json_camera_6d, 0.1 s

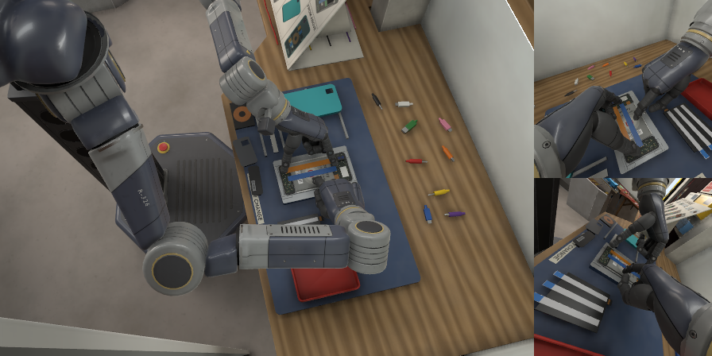R 128 64 931, 2 29 96, -17 -94 29, 0, tips 33 78 95, 29 112 120, 5 40 64, -10 38 58, -22 37 54. L 92 -29 937, 10 75 65, -99 15 -2, 65, tips 15 9 124, 15 -99 126, 6 -44 74, -10 -40 66, -22 -39 59. Base. Camera 920, -4 -37 -93
{"right": {"position": [0.128, 0.064, 0.931], "rotation": [-0.985, 0.171, -0.033, -0.174, -0.941, 0.290], "gripper": 0.000, "thumb": [0.033, 0.078, 0.095], "index": [0.029, 0.112, 0.120], "middle": [0.005, 0.040, 0.064], "ring": [-0.010, 0.038, 0.058], "little": [-0.022, 0.037, 0.054]}, "left": {"position": [0.092, -0.029, 0.937], "rotation": [0.110, 0.642, -0.759, -0.989, 0.149, -0.017], "gripper": 0.065, "thumb": [0.015, 0.009, 0.124], "index": [0.015, -0.099, 0.126], "middle": [0.006, -0.044, 0.074], "ring": [-0.010, -0.040, 0.066], "little": [-0.022, -0.039, 0.059]}, "base": [0.000, 0.000, 0.000]}

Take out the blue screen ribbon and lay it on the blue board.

{"right": {"position": [0.128, 0.067, 0.937], "rotation": [-0.985, 0.171, -0.032, -0.172, -0.932, 0.320], "gripper": 0.000, "thumb": [0.033, 0.078, 0.095], "index": [0.028, 0.105, 0.123], "middle": [0.005, 0.040, 0.064], "ring": [-0.010, 0.038, 0.058], "little": [-0.021, 0.037, 0.055]}, "left": {"position": [0.098, -0.022, 0.940], "rotation": [0.166, 0.629, -0.760, -0.978, 0.202, -0.047], "gripper": 0.065, "thumb": [0.015, 0.009, 0.124], "index": [0.015, -0.102, 0.125], "middle": [0.006, -0.044, 0.074], "ring": [-0.010, -0.040, 0.065], "little": [-0.021, -0.040, 0.059]}, "base": [0.000, 0.000, 0.000]}
